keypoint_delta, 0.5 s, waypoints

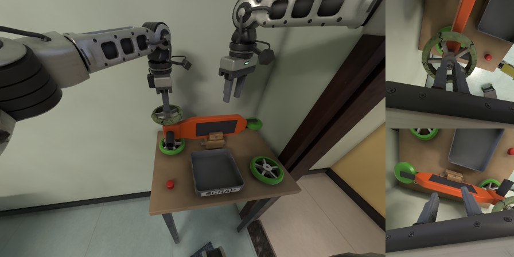R 132 196 402, 0 100 0, -79 0 -61, 44. L -96 242 416, 0 100 0, 22 0 -98, 12. Base. Head -11 40. Camera 467, 0 64 76, 100 0 0

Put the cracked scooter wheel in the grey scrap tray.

R500500500500500500500500500 L488467461497500512503500489 B500500500
